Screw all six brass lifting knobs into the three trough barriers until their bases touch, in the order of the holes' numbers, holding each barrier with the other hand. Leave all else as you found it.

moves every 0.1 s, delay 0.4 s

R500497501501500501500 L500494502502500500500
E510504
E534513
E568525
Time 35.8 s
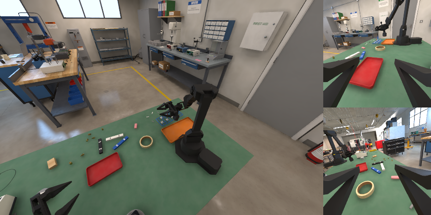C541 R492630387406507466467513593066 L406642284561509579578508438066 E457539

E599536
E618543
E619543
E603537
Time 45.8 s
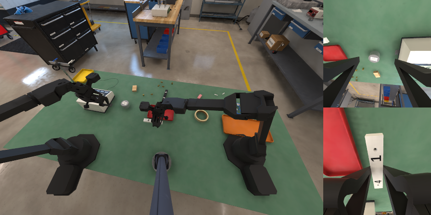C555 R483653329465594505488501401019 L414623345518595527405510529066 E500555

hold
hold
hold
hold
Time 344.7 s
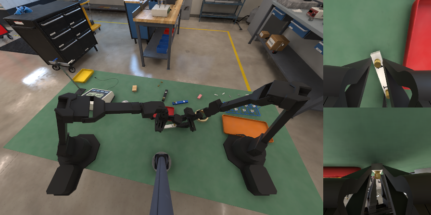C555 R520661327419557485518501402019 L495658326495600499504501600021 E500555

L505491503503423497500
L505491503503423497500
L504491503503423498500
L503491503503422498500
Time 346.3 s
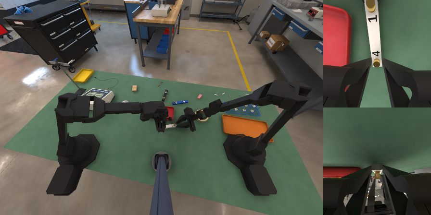C555 R520661327419557485518501402019 L495658326496600499507499400021 E500555

hold
hold
hold
L503491502501504498500
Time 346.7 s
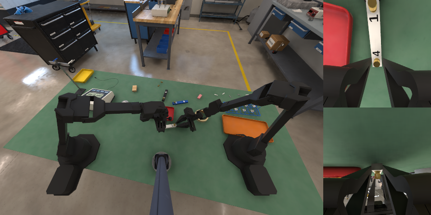C555 R520661327419557485518501402019 L495658326496600499509499400021 E500555

L503491502500524498500
L503491502499549498500
L503492502499567497500
L503492502499574497500
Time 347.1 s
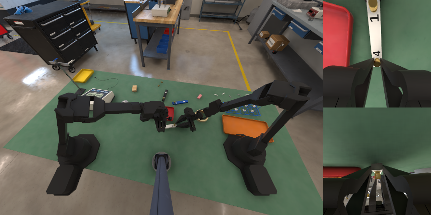C555 R520661327419557485518501402019 L495658326496600499509500400011 E500555

L503492502498576497500
L503491502498577498500
L503491502498577498500
L503492502498577498500
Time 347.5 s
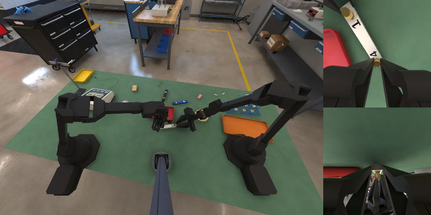C555 R520661327419557485518501402019 L495658326496600499456498410011 E500555

L503491502498576498500
L503491502498576498500
L503491503498576498500
L503491503498576498500
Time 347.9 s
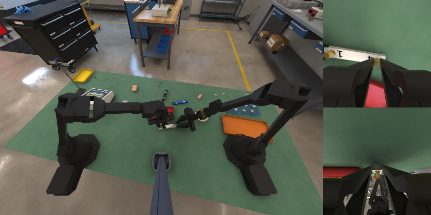C555 R520661327419557485518501402019 L495658326496600499402496479011 E500555

L503491503498576498500
L503491503498576498500
L503491503498577498500
L503491503498576498500
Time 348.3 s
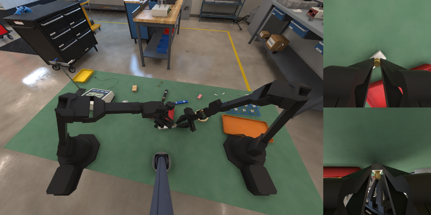C555 R520661327419557485518501402019 L495658326496600499423498563011 E500555

L503491503499577498500
L503491503499576497500
L503491503499577497500
L502491503499577497500
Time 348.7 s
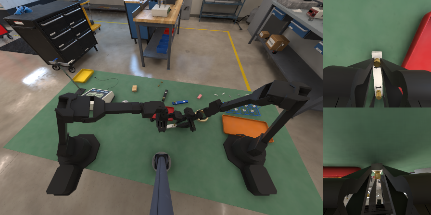C555 R520661327419557485518501402019 L495658326496600499501501600011 E500555

L502491502499577498500
L502491502499577498500
L503491502499577498500
L503491502498577498500
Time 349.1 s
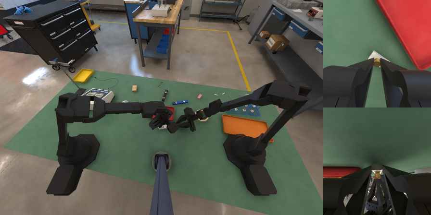C555 R520661327419557485518501402019 L495658326496600499578504562011 E500555

L503491502498577498500
L503491502498573498510
L503491502499551498500
L503491503500527498500
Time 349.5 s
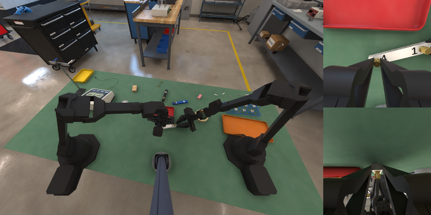C555 R520661327419557485518501402019 L495658326496600499597504478011 E500555

hold
L504491503501499497500
L504491503502476497500
L503491503502451497500
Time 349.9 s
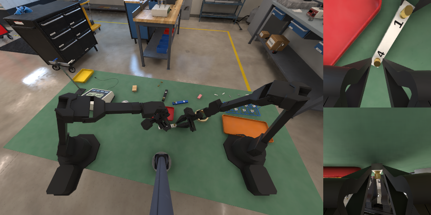C555 R520661327419557485518501402019 L495658326496600499556502417021 E500555

L503491502503433498500
L502491502503426498500
L502491502503424498500
L503491502503423498500
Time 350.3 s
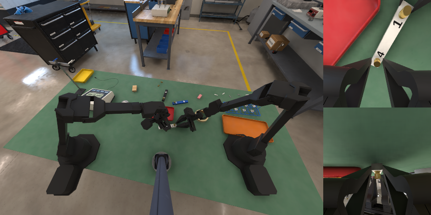C555 R520661327419557485518501402019 L495658326496600499564502423021 E500555

L503491502503423498500
L503491502503423498500
L503491502503423499500
L503491502503423499500
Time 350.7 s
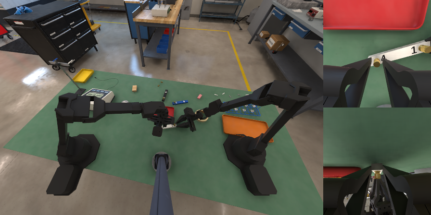C555 R520661327419557485518501402019 L495658326496600500600504497021 E500555

L503491502503423498500
L505491502503423498500
L505491503503423497500
L505491503503423498500
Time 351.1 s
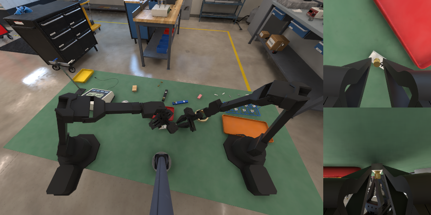C555 R520661327419557485518501402019 L495658326496600499565503576021 E500555

L505491503503423498500
L505491503503423498500
L505491503503422498500
L505491503503422497500
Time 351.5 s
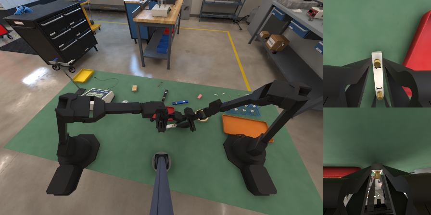C555 R520661327419557485518501402019 L495658326496600499481500598021 E500555

L505491503503423497500
L504491503504423498500
L503491503503423498500
L503491503503423498500
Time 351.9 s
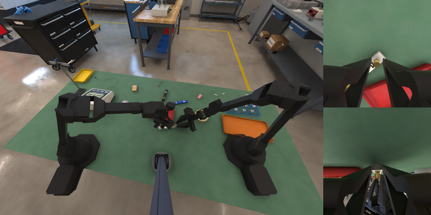C555 R520661327419557485518501402019 L495658326495600499412496547021 E500555

L503491503503423498500
L503491503503422498500
L502491503503422498500
L503491502503427498500
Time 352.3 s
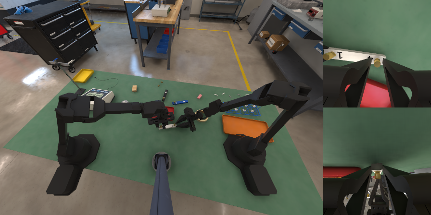C555 R520661327419557485518501402019 L495658326496600499408496460021 E500555

L502491502502448498500
L502491502502471498500
hold
hold
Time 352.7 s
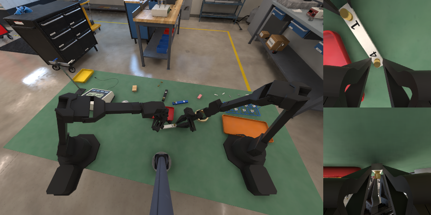C555 R520661327419557485518501402019 L495658326496600499474498403021 E500555

L502490502501499498479
hold
hold
hold
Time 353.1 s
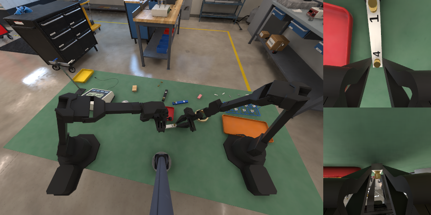C555 R520661327419557485518501402019 L495658326496600499509500400021 E500555

L502490502501504498500
L502490502500525498500
L502491502499549498500
L502491502499567498500
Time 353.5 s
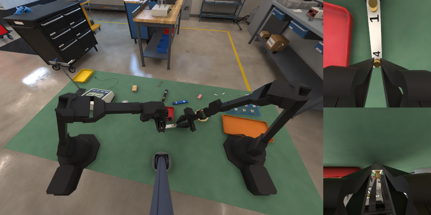C555 R520661327419557485518501402019 L495658326496600499509500400011 E500555

L502491502499573498500
L502491502499576498500
L502491502498576498500
L502491502498577498500
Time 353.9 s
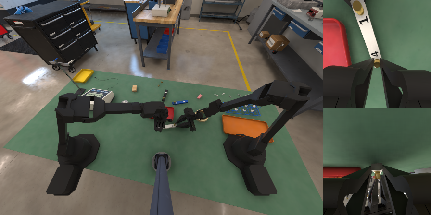C555 R520661327419557485518501402019 L495658326496600499475498403011 E500555

L502491502498577497500
L502491502498577497500
L503491502498576497500
L503491502498576497500
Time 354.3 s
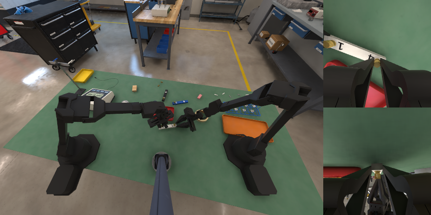C555 R520661327419557485518501402019 L495658326496600499410496457011 E500555

L503491502499576497500
L503491502499576497500
L503491502499577497500
L503491502499577497500
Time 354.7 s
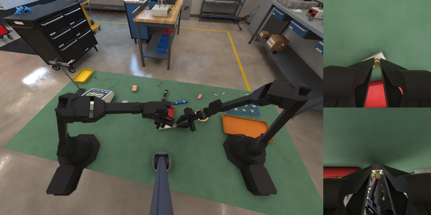C555 R520661327419557485518501402019 L495658326496600499410497544011 E500555

L503491502498577497500
L503491502498576497500
L503491502498576498500
L503491501499576498500
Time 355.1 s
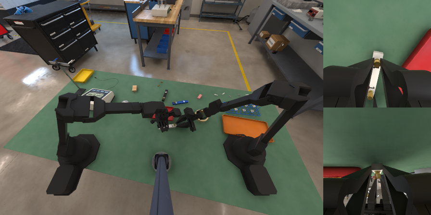C555 R520661327419557485518501402019 L495658326496600499478500598011 E500555

L503491501499576498500
L503491502499577498500
L503491502498578498500
L503491501498577498500
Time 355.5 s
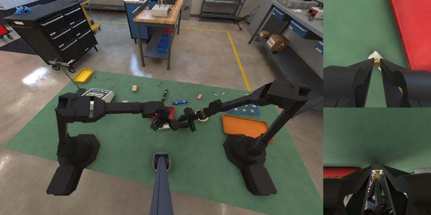C555 R520661327419557485518501402019 L495658326496600499563503578011 E500555

L502491501498576498500
L502491501498576498500
L502491501499573498510
L502491502499552498500
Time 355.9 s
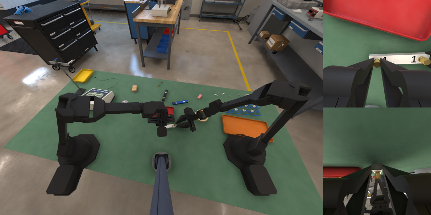C555 R520661327419557485518501402019 L495658326496600500600504499011 E500555

L502491502500528498500
hold
L502491502501499498500
L502491502501476498500
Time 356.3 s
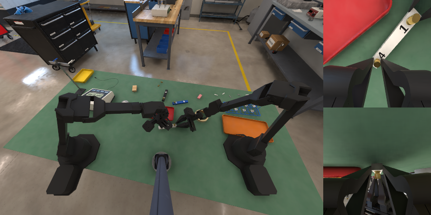C555 R520661327419557485518501402019 L495658326496600499564502424018 E500555

L502491501502451498500
L502491501503433498500
L502491501503426498500
L502491502503424498500
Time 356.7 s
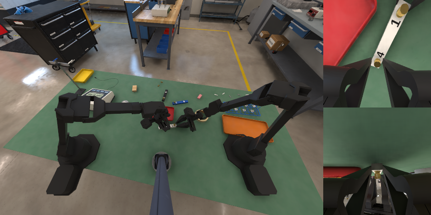C555 R520661327419557485518501402019 L495658326496600499554502416021 E500555

L502491501503424498500
L502491501503424498500
L502491501503423498500
L502491501503423498500
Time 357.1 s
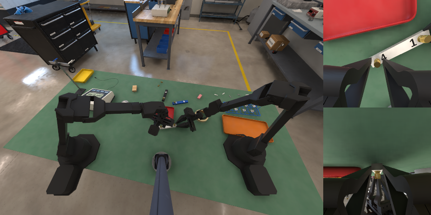C555 R520661327419557485518501402019 L495659326496600500597504476021 E500555

L502490502503424498500
L503490502503424498500
L503490502503423498500
L503490502503422498500
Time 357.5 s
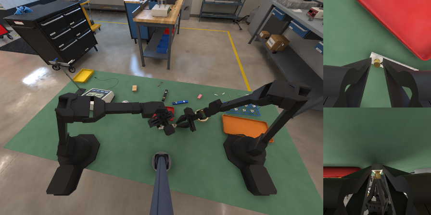C555 R520661327419557485518501402019 L495659326496600500580503560021 E500555

L503490502503423498500
L503490502503423498500
L503491502503423498500
L503491502503423498500
